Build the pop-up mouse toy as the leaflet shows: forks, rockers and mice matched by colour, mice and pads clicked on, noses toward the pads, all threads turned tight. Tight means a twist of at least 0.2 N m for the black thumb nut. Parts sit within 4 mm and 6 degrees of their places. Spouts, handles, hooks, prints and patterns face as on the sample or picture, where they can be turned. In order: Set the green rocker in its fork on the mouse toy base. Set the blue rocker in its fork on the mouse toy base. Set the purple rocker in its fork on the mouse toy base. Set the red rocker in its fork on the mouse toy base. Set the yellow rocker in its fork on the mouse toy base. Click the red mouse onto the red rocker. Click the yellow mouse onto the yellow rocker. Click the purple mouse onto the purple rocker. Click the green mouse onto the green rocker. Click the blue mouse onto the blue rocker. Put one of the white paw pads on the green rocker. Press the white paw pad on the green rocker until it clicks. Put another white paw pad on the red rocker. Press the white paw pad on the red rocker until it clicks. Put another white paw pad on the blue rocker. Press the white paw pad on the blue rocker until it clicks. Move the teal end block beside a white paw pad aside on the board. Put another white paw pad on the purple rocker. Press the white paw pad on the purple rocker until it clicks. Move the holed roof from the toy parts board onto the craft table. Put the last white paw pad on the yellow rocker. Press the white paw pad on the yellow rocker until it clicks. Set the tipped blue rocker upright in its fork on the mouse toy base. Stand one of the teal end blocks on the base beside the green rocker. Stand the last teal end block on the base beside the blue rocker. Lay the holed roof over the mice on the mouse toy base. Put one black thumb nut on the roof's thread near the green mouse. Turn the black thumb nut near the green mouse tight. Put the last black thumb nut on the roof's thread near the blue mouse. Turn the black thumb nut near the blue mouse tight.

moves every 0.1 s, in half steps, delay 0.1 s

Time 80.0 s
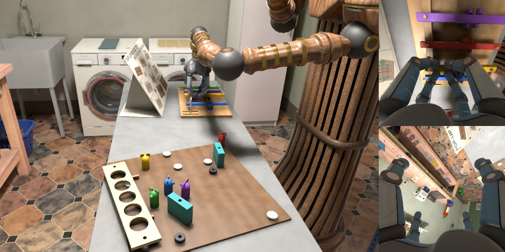C528 R447497567445582483525497403195t500390679i609500679m500609679r391500679e563492532 L509631592500600500562500578022t500522677i521501677m500480677r480500677e533565491

hold
hold
L504506500500502500500i489494495
L506514499500504500500
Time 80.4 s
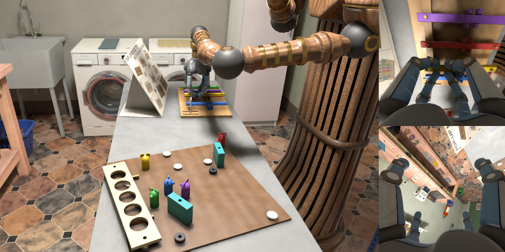C528 R447497567445582483525497403195t500390679i609500679m500609679r391500679e563492532 L509630592500600500562500578022t500522677i521501677m500480677r480500677e532564491

L504520500
L503520501
L503520501
L502516499
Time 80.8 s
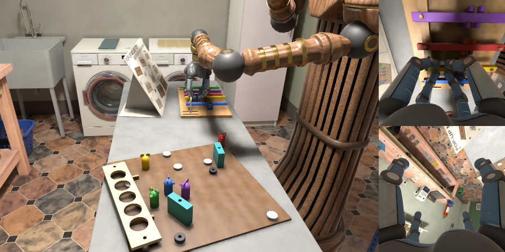C528 R447497567445582483525497403195t500390679i609500679m500609679r391500679e563492532 L510635592500600500564500577022t500522677i521501677m500480677r480500677e533566491

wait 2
Li489493494
L500500500
Lt500494497i491496495m504506497r506504497
Lt500498499i497498499m502502499r502502499
